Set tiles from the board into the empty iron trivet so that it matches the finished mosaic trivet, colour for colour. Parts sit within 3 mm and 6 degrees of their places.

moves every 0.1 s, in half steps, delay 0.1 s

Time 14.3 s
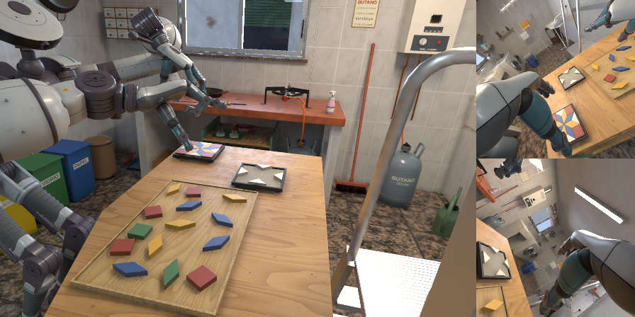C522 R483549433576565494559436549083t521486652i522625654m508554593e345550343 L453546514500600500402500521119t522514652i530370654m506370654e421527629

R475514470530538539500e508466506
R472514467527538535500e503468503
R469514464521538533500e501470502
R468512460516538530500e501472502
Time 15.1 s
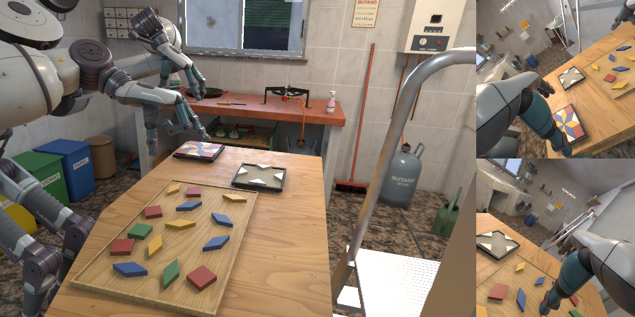C522 R468557418532594496593467485083t521486652i522625654m508554593e345538344 L453546514500600500402500521119t522514652i530370654m506370654e421527629

R466508467507530521500e501482504
R469506470504526518500
R470504472503524516500
R472504473503520514500
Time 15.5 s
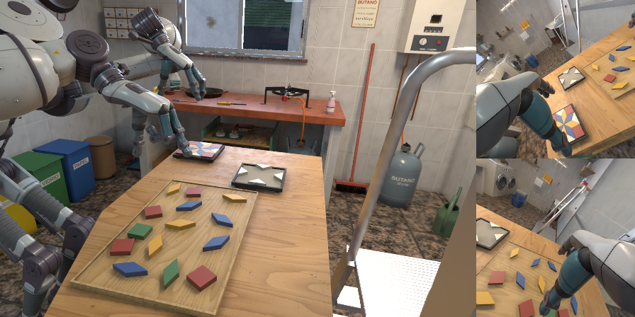C522 R459560411517598497591483463083t521486652i522625654m508554593e344535344 L453546514500600500402500521119t522514652i530370654m506370654e421528629

R475500477502518512500
R479500482502516512500
R482500485501512510500
R485500488500510506500
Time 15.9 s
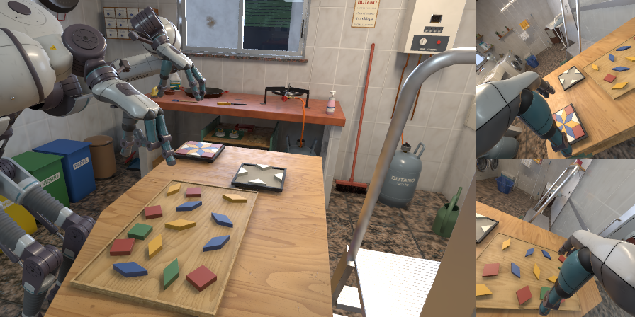C522 R454560407509600498587491451083t521486652i522625654m508554593e343535344 L453546514500600500402500521119t522514652i530370654m506370654e421528629

R489500491499508504500
R492500496499506504500
R497500499
hold
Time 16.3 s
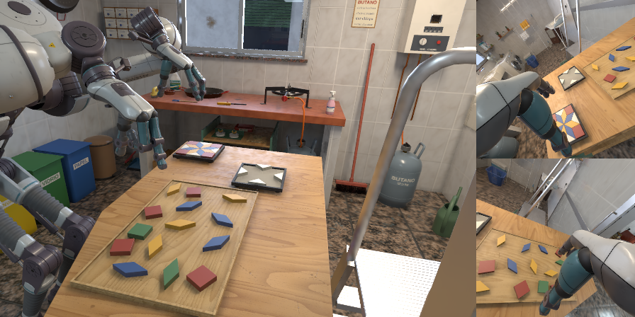C522 R450560405504600498583496444083t521486652i522625654m508554593e343534344 L453546514500600500402500521119t522514652i530370654m506370654e421528629

hold
R506512506t500502501i499498501 L499500503
R515522514t500505501i500494500e515498506 L496500506
R521530518500502500500t500508501i500491500 L494500513
